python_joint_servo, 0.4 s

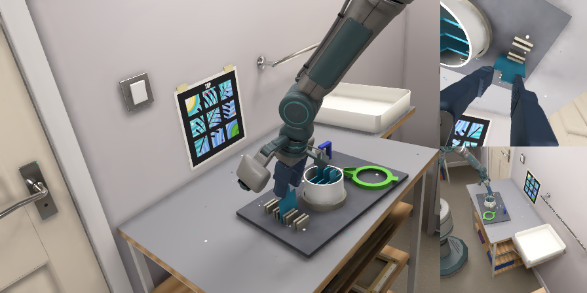R joints 4 26 116 -10 20 19, 583 -53 104, 30 -8 -95, 26 97 0, 38. Torso joints 138. Camera 242 640 619, 52 -73 -44, -85 -51 -17
arm.servo_j([0.070, 0.454, 2.022, -0.167, 0.353, 0.337])
arm.gripper.move(0.038)
torso.move(0.138)

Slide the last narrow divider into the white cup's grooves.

arm.servo_j([0.069, 0.450, 2.020, -0.165, 0.360, 0.335])
arm.gripper.move(0.000)
